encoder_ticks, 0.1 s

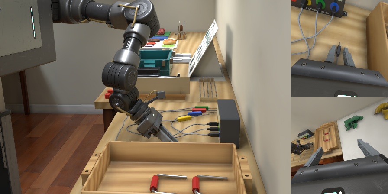R joints 37 102 -32 128 -34 4 -66, 477 -433 324, 72 39 -58, 35 -92 -18, 110. L joints 87 2 -128 92 -72 -46 29, 599 139 19, 67 24 -71, 33 -94 0, 25. Torso joints 789. Camera 1069 -875 513, -46 84 -29, 88 47 -4
2465,3206,1685,3505,1665,2088,1293,110,3035,2065,591,3098,1227,1522,2377,25,789

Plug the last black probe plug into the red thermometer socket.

2465,3206,1685,3505,1665,2088,1293,110,3035,2065,591,3097,1227,1522,2376,0,789
